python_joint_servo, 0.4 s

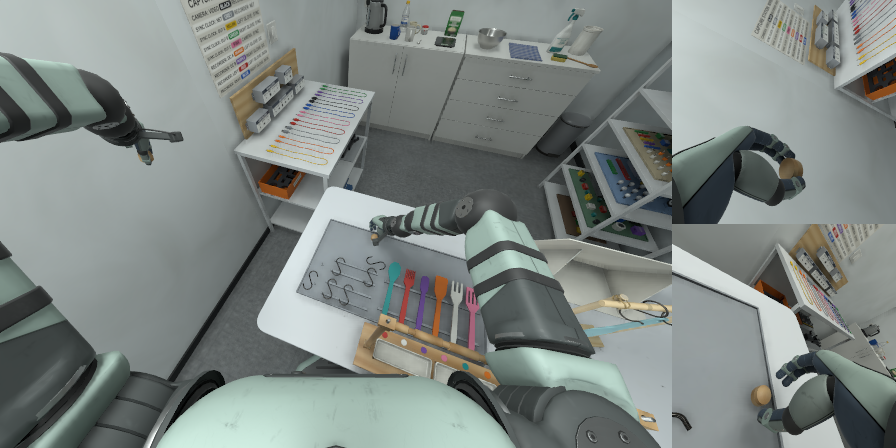R joints 91 11 18 69 -3 10 -35, 599 -157 66, -1 0 -100, 94 34 0, 40, tips 13 13 105, 20 66 106, 5 65 105, -8 34 55. L joints 153 17 -5 95 33 -6 -12, 565 453 462, 2 30 -95, -87 -47 -17, 21, tips 13 -22 104, 20 -56 105, 5 -57 105, -8 -36 47. Torso joints 835. Base. Head 0 55. Camera 128 1 807, 57 0 -82, 0 -100 0
right.servo_j([1.584, 0.192, 0.311, 1.211, -0.050, 0.167, -0.617])
right.gripper.move(0.040)
right.move_thumb(0.013, 0.013, 0.105)
right.move_index(0.020, 0.066, 0.106)
right.move_middle(0.005, 0.065, 0.105)
right.move_ring(-0.008, 0.034, 0.055)
left.servo_j([2.677, 0.303, -0.082, 1.651, 0.571, -0.104, -0.211])
left.gripper.move(0.021)
left.move_thumb(0.013, -0.022, 0.104)
left.move_index(0.020, -0.056, 0.105)
left.move_middle(0.005, -0.057, 0.105)
left.move_ring(-0.008, -0.036, 0.047)
torso.move(0.835)
base.move(0.000, 0.000, 0.000)
head.move(0.002, 0.960)

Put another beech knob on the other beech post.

right.servo_j([1.541, 0.181, 0.311, 1.147, -0.057, 0.148, -0.616])
right.move_thumb(0.013, 0.014, 0.105)
right.move_middle(0.005, 0.066, 0.105)
left.servo_j([2.676, 0.303, -0.082, 1.651, 0.571, -0.105, -0.212])
left.gripper.move(0.006)
left.move_thumb(0.014, -0.034, 0.101)
left.move_index(0.019, -0.050, 0.104)
left.move_middle(0.005, -0.052, 0.103)
